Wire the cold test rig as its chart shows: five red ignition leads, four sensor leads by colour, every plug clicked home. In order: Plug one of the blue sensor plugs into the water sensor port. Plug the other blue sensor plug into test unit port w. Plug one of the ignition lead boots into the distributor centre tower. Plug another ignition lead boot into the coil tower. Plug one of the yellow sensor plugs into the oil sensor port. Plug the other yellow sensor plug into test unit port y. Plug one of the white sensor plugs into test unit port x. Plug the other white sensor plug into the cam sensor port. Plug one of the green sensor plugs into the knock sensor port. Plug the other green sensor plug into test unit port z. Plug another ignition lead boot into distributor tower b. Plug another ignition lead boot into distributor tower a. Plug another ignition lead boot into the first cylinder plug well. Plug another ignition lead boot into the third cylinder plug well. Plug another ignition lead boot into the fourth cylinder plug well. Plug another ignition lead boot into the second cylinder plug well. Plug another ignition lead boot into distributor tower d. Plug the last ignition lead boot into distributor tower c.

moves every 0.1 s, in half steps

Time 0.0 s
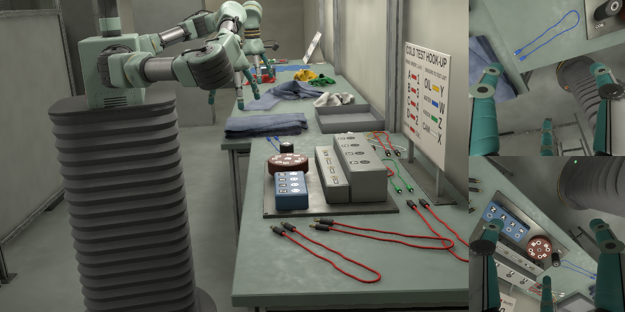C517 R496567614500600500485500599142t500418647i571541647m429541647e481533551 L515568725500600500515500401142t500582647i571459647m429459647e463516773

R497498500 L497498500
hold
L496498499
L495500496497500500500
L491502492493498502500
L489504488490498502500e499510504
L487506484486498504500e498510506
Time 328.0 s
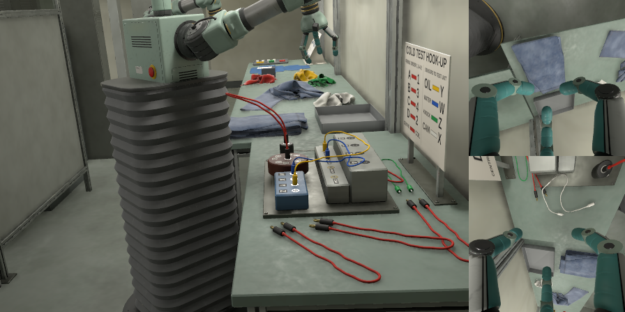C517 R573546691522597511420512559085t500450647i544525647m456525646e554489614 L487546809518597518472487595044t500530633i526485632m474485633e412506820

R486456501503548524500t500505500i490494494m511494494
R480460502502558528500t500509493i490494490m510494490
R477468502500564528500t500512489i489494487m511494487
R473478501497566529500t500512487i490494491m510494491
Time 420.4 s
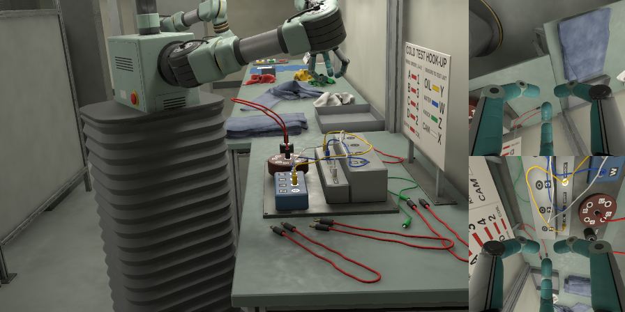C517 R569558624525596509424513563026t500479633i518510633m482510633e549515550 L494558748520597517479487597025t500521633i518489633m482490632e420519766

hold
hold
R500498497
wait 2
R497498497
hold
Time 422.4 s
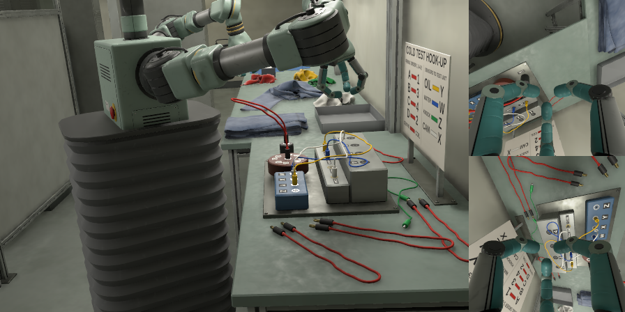C517 R565558554526597506434513574026t500479633i518510633m482510633e536516488 L509558688522597514494487599025t500521633i518489633m482490632e437519719

B471452477
B476460480
B482469485
B489481491
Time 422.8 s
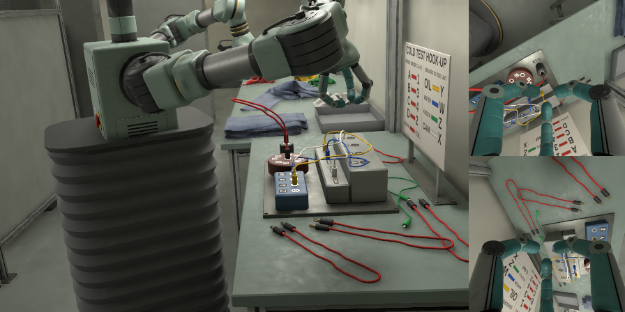C517 R562558530526596505437513577026t500479633i518510633m482510633e528516463 L512558666523596514498486599025t500521633i518489633m482490632e443519699

B495492496
hold
hold
hold
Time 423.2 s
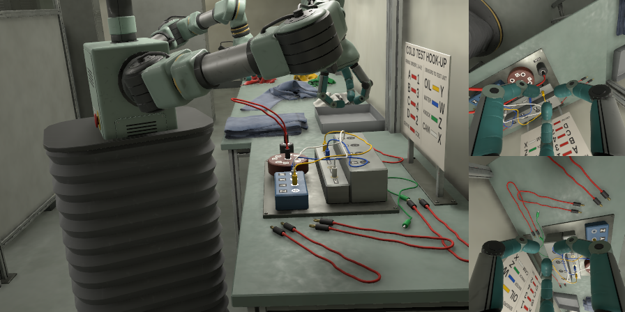C517 R561558529526597504438513577026t500479633i518510633m482510633e527516460 L512559666522597513499487599025t500521633i518489633m482490632e443519697

hold
hold
hold
hold
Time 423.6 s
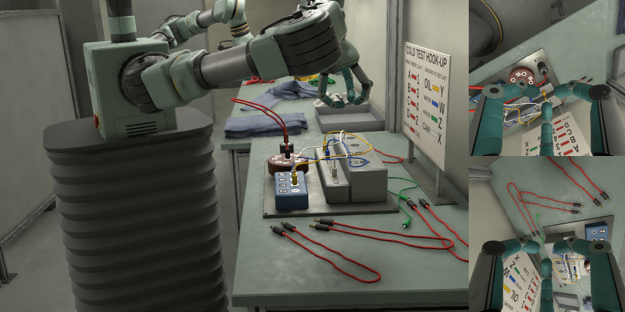C517 R561558527526596505438513577026t500479633i518510633m482510633e527516459 L512558664523596513499487599025t500521633i518489633m482490632e443519697

hold
hold
hold
hold
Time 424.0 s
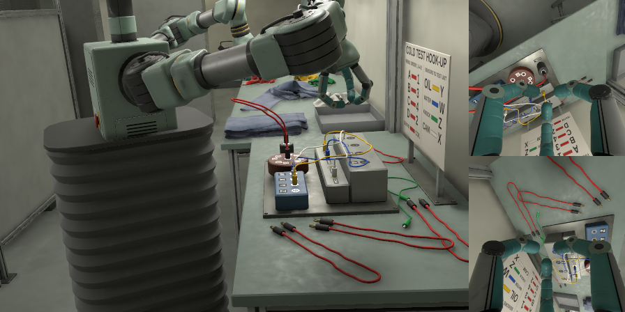C517 R561558528526597504438513577026t500479633i518510633m482510633e527516459 L512559665523597513499487599025t500521633i518489633m482490632e443519697

hold
R497498497 L497498497
R498508499e505512504 L498508499e504512498
R497524500e503528505 L497524500e506528500
